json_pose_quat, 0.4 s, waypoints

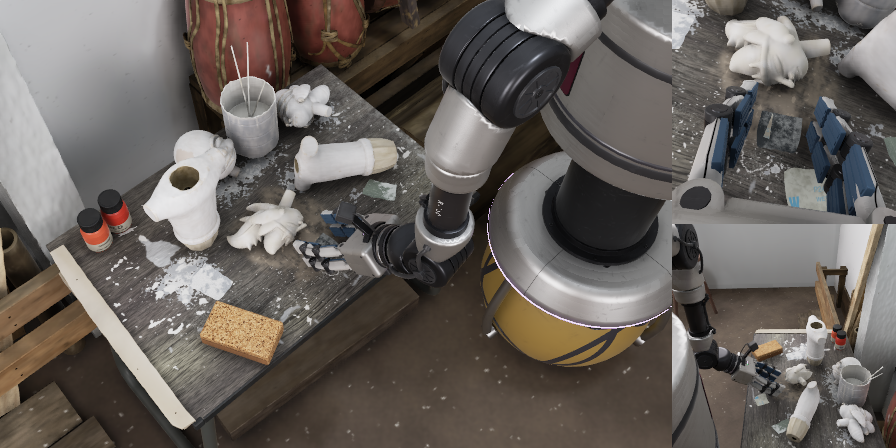R 473 122 35, 63 -44 -64, -57 -82 0, 58. Camera 418 779 1105, 3 -54 -84, -100 -5 0
{"arm": {"position": [0.473, 0.122, 0.035], "rotation": [0.128, 0.863, -0.271, 0.406], "gripper": 0.058}}

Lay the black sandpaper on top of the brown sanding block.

{"arm": {"position": [0.473, 0.122, 0.030], "rotation": [0.126, 0.864, -0.267, 0.407], "gripper": 0.046}}
